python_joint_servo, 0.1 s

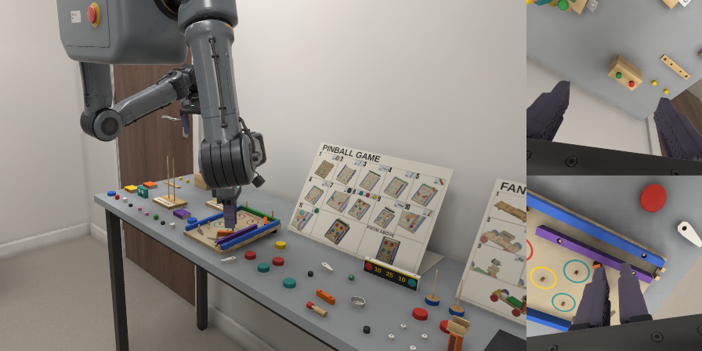R joints -10 22 -35 110 -60 -79 -27, 233 -110 75, 7 0 -100, -81 -59 -6, 15. L joints -3 4 4 120 4 -104 19, 433 302 251, 22 7 -97, -43 90 -3, 94. Torso joints 616. Base. Camera -486 -938 536, 68 67 -28, 71 -71 3
right.servo_j([-0.181, 0.391, -0.615, 1.912, -1.043, -1.386, -0.466])
right.gripper.move(0.015)
left.servo_j([-0.054, 0.072, 0.062, 2.087, 0.078, -1.817, 0.330])
left.gripper.move(0.094)
torso.move(0.616)
base.move(0.000, 0.000, 0.000)

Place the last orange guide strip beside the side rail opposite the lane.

right.servo_j([-0.111, 0.408, -0.666, 1.891, -1.196, -1.355, -0.271])
left.servo_j([-0.054, 0.071, 0.063, 2.088, 0.078, -1.818, 0.329])
